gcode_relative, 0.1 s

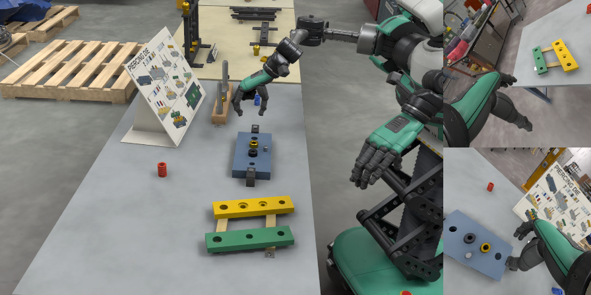R 611 -126 122, 1 0 -100, 95 -32 1, 48, tips 15 15 124, 23 78 125, 6 78 125, -9 39 64, -21 39 58. L 498 397 214, 0 0 -100, -98 -19 0, 96, tips 15 12 123, 21 -106 124, 4 -106 125, -13 -107 122, -28 -104 102. Base. Camera 1046 1140 782, -22 -83 -51, -97 26 0

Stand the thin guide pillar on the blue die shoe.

T1 G91 G1 X5.6 Y-21.1 Z8.9 A0.0 B0.1 C1.8 S48.0
